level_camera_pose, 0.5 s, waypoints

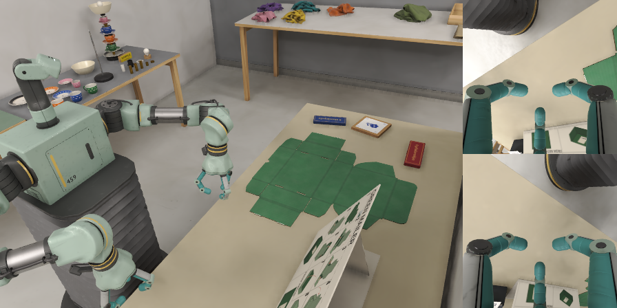R -309 742 501, 9 98 15, 52 -18 84, 43, tips 0 -30 133, 26 15 132, -26 15 132. L -107 740 832, -9 98 -15, 52 17 84, 43, tips 0 30 132, 25 -14 133, -25 -14 133. Base. Camera 878, -5 58 82, 100 8 0
R423685375509598515552482584043t500500500i500500500m500500500 L473685458491598485552517584043t500500500i500500500m500500500 B500500500

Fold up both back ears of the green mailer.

R423685376509598515552483584043t500499500 L473685458491598485552518584043t500501500 B537636498
